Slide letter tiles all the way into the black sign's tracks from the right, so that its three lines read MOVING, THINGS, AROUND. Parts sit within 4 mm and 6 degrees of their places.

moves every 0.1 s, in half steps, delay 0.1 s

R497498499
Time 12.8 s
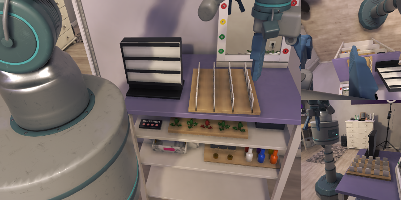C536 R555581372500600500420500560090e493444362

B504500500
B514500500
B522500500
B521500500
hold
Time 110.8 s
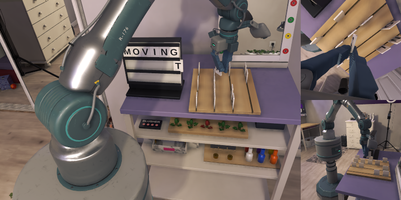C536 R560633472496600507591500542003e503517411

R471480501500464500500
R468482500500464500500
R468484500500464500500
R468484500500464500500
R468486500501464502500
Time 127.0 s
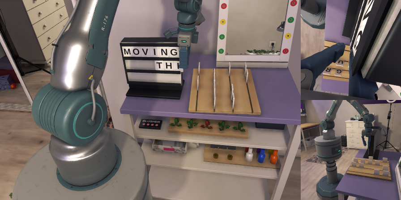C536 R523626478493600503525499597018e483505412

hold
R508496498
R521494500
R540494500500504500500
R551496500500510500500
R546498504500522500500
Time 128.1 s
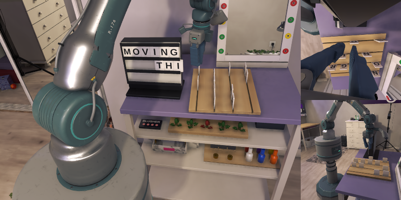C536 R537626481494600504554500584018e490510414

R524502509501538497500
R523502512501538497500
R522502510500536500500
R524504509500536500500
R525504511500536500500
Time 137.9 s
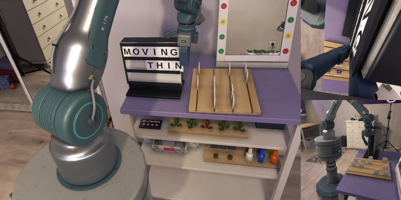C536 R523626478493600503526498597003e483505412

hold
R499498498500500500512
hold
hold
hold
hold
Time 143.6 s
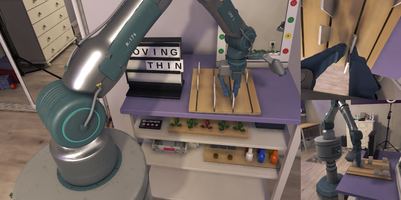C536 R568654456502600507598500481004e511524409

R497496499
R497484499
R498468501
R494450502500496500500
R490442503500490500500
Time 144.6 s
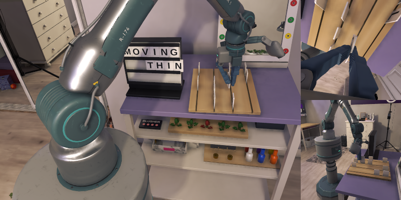C536 R566640458501600507600500499003e505516406

R475476512500464500500
R475478512500464500500
R475478514500464500500
R475480514500464500500
R475480514503464501500
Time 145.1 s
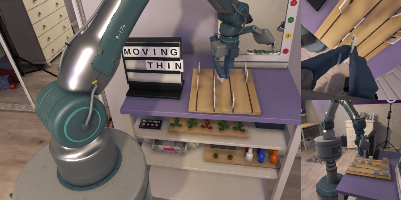C536 R559634462498600506594500535003e502513407

R473482513501464502500
R471482514500464500500
R473482515500464500500
R473482515500464500500
R471484514500464500500
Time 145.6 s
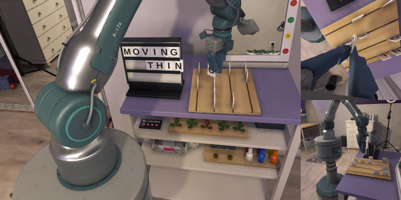C536 R553630465496600505578500562003e498511408

R471486514500464500500
R471488514501464502500
R471490514501464502500
R469492514502464499500
R468492512502464499500
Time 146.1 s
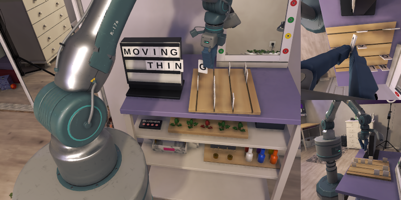C536 R545626470493600503550501586003e494510409

R461494517500468500500
R457500518500474500500
R463502514500484500500
R473502509
R485500505
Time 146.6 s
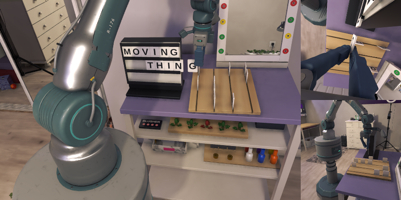C536 R536626474494600502526500596003e489508412

hold
hold
hold
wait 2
R501498496
hold
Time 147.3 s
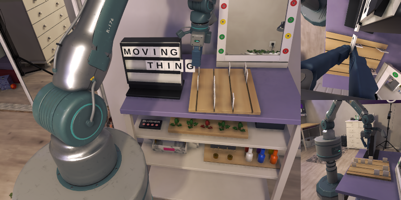C536 R534627475493600502526500596003e489508412

R499498498
hold
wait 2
R496496499
R492496501502498499500
R488496502
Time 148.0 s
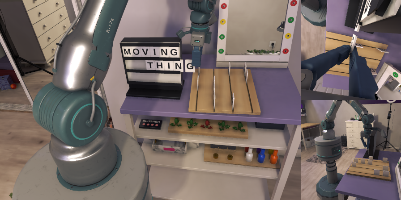C536 R534627475493600502526500597003e489508412

R488498502
R488498502
R490498501
R490496501
R488496502
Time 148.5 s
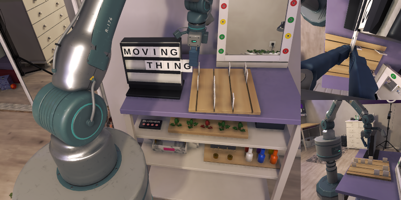C536 R531627476493600502525500597003e487507412

R488498502
R488498502
R487498500
R487498500
R487498500
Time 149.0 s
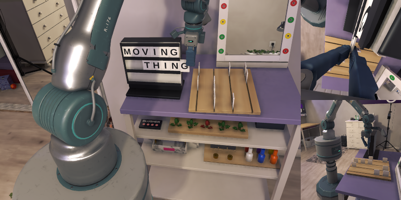C536 R528627477493600502525499597003e486507412

R490498501
R490498501
R487498500
R487498500
R488498502
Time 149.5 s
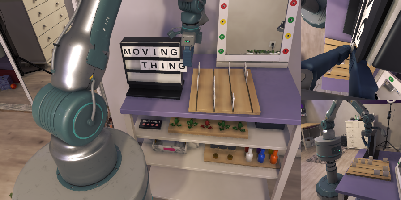C536 R526627477493600502525499597003e485506412

R488498502
R488498502
R490498501
R490498501
hold
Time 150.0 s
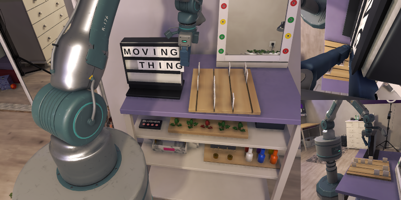C536 R523627478493600502525499597003e483506413

hold
hold
R499498496500500500512
hold
hold
hold
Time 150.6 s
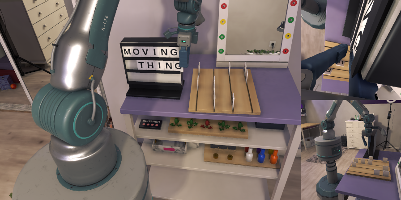C536 R522627478493600502525500597017e483506413

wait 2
R504494499
R515490499
R525482498
R532472496
R532462496500510500500
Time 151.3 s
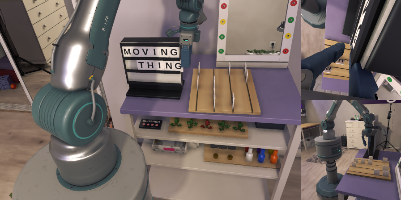C536 R525625478493600502525500597018e484506412

R530454496500522500500
R530454501500532500500
R530462514500538500500
R529474524500538500500
R529484531499538498500
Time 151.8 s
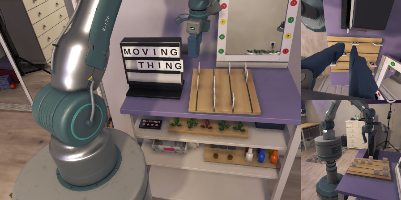C536 R533616478493600503542500591018e486505410

R528492533499538498500
R524498536500538500500
R521504537500538500500
R517512539502538499500
R512518538502538499500
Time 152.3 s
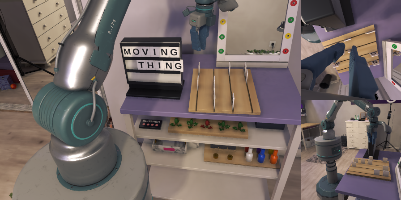C536 R541613487495600505571500570018e490512415

R512520536500538500500
R509522535499536498500
R507526534499536498500
R504528530502538499500
R503532528502538499500
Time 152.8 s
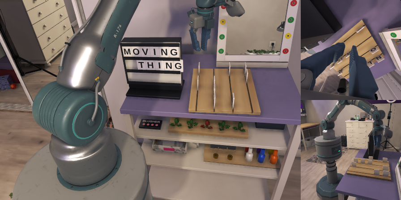C536 R544620498497600506592500538018e493520422

R500532527500538500500
R500534525500538500500
R499536521502538499500
R497538518502538499500
R495542516500534500500
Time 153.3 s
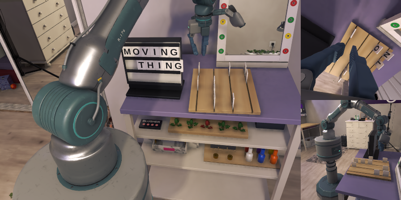C536 R545630506500600507600500503018e494527428

R494554514500526500500
R497552509499518498500
R497538503
R498520501
hold
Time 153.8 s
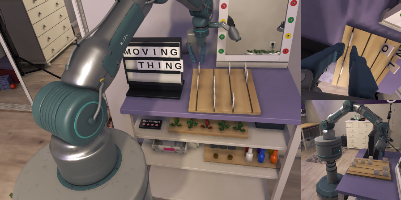C536 R544642509502600507598500482018e495535433

hold
hold
hold
R499508498
R499518498503500501500
R497528499
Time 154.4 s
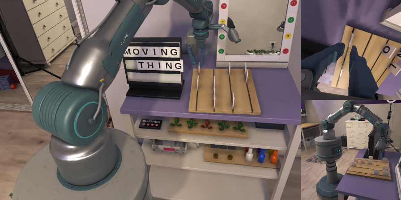C536 R544644509502600507598500482018e496536434

R497532499
R496532499
R496526499
R495516497
R495508497
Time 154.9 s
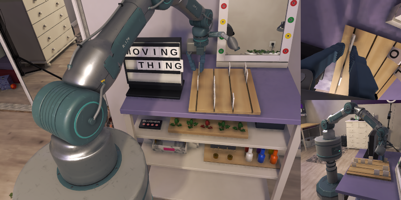C536 R544652510501600508598500482018e497540435

hold
hold
R499498498500500500482
hold
hold
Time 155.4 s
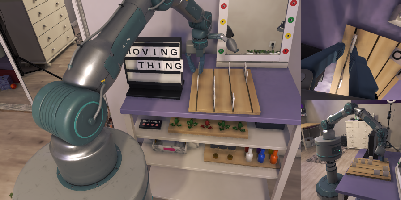C536 R543654510501600508598500482017e497540436

hold
R499494498
R499482498
R499468498
R497448499500496500500
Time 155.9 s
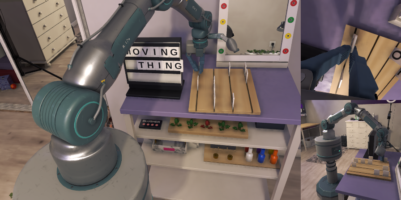C536 R543653510501600508598500482003e497540435

R497436497500488500500
R499440496500478500500
R502456493500468500500
R503466491500464500500
R505468488501464502500
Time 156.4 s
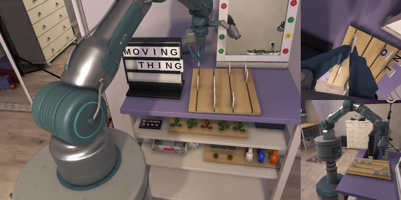C536 R543641509500600508600500494003e495533432

R507468483501464502500
R510470480500464500500
R509472476500464500500
R508474474500464500500
R510474472500464500500
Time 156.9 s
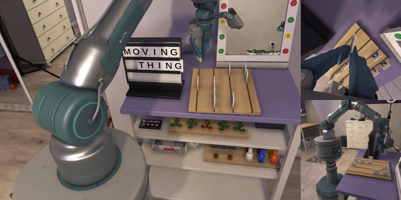C536 R545632505497600507595501531003e496529429

R508476468500464500500
R505480465500464500500
R505480463500464500500
R502484460500464500500
R501486458500462500500
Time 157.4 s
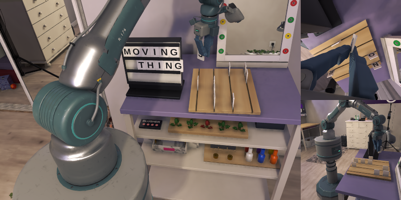C536 R547627498495600506581501558003e497524424

R498488456500464500500
R496488455498464501500
R490492451498464501500
R486494450500464500500
R480496450500464500500
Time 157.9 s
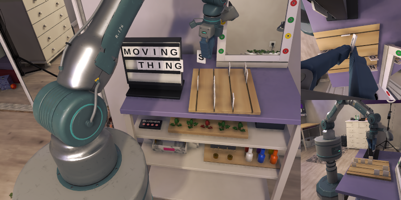C536 R547625487493600503557501582003e496517418

R471498455500464500500
R457506464498470501500
R449510472498478501500
R455508485498488501500
R469504495
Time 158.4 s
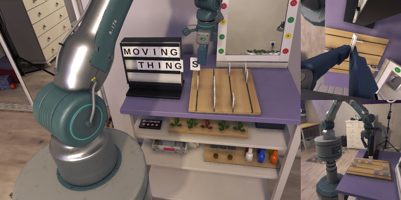C536 R538626475493600501528501596003e491510412

R484500501
R494500500
hold
hold
R499496498502498499500
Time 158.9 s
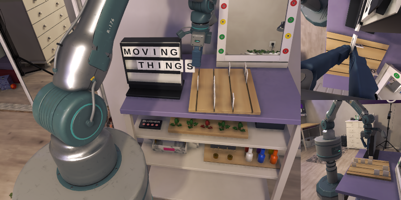C536 R534627475492600500526502596003e489509412

R496496499504500499500
R492494501506500498500
R490496501
R490496501
R488498502
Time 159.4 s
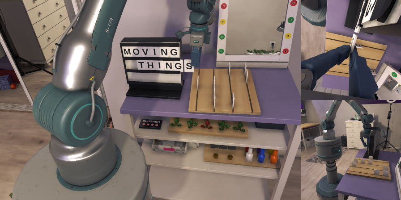C536 R533626475493600503526499597003e488507411

R488498502
R488498502
R490496501
R489496504
R489498504
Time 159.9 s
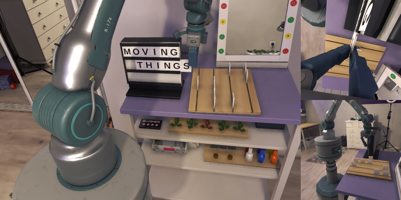C536 R531626476493600503526499597003e487507412

R488498502
R487498500
R487498500
R489498499
R490498501
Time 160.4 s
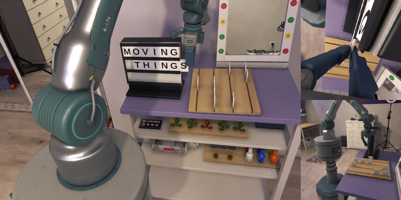C536 R528627477493600503526499597003e485506412

R488498502
R488498502
R490496501
R490496501
R488498502
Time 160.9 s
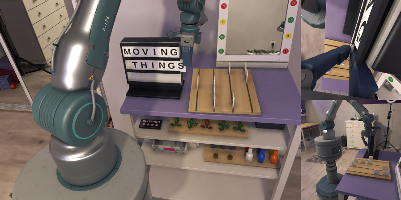C536 R525627477493600503526499597003e484506412

R487498500
R489498499
R494496500
hold
hold
